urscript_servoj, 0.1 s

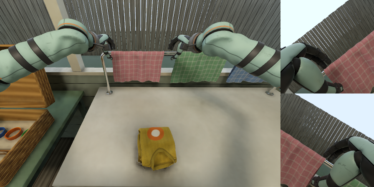R joints 88 62 -55 93 70 -55 75, 667 -139 1201, 45 37 -82, 86 6 50, 44, tips 13 11 104, 18 68 105, 3 68 105. L joints 92 59 -58 92 68 -64 80, 669 129 1201, 47 -24 -85, -86 6 -50, 44, tips 13 -11 104, 18 -68 105, 3 -68 106. Torso joints 244. Base. Head 0 32. Camera 153 2 1381, 78 0 -63, 0 -100 0
servoj([1.5384, 1.0788, -0.9540, 1.6145, 1.2297, -0.9682, 1.3049]) # right
rq_move(116) # right
set_thumb([0.013, 0.011, 0.104]) # right
set_index([0.018, 0.068, 0.105]) # right
set_middle([0.003, 0.068, 0.105]) # right
servoj([1.6118, 1.0214, -1.0109, 1.6114, 1.1788, -1.1242, 1.3888]) # left
rq_move(116) # left
set_thumb([0.013, -0.011, 0.104]) # left
set_index([0.018, -0.068, 0.105]) # left
set_middle([0.003, -0.068, 0.106]) # left
set_torso([0.244])
set_base([0.000, 0.000, 0.0000])
set_head([0.0003, 0.5507])

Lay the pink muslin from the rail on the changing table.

servoj([1.5361, 1.0884, -0.9510, 1.6269, 1.2305, -0.9695, 1.3105]) # right
rq_move(115) # right
set_index([0.018, 0.067, 0.105]) # right
servoj([1.6142, 1.0242, -1.0103, 1.6227, 1.1780, -1.1329, 1.3983]) # left
set_index([0.018, -0.067, 0.105]) # left
set_middle([0.003, -0.067, 0.106]) # left
set_base([0.029, 0.023, -0.0071])
set_head([0.0002, 0.5526])
